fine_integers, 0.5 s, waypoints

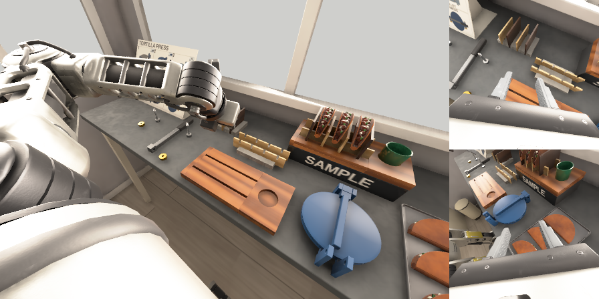R 394 -261 170, 33 72 -61, 91 -42 0, 60. L 412 307 165, 60 30 -74, 33 -94 -11, 50. Base. Head 38 43. Camera 105 51 424, 58 45 -68, 62 -79 0
39447,-26148,17030,-20765,-13262,-10134,5993,41157,30679,16508,-27053,-4047,-10092,4965,0,0,0,6655,7451

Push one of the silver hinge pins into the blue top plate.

39441,-26144,17035,-20776,-13267,-10128,6092,40512,51304,17559,-25476,-4960,-11935,4965,0,-1,3,6652,7450
